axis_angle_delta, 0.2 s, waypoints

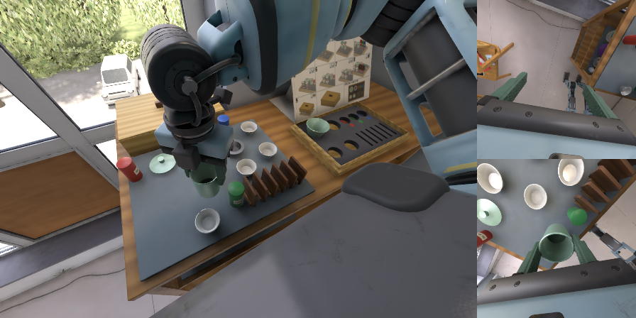R 400 -78 148, 0 1 -100, -71 -70 -1, 59. L 445 380 293, 0 0 -100, 0 -100 0, 110. Base. Head -30 51. Camera 195 -38 441, 55 -32 -78, -50 -87 0

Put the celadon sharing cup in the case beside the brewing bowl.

right position: 0.5 -5.5 0.1; rotation: -0.43 0.26 -0.87 1.0; gripper: 4.9
left position: 0.0 0.0 0.0; rotation: 0.96 0.20 -0.20 0.1
base: 0.0 0.0 0.0
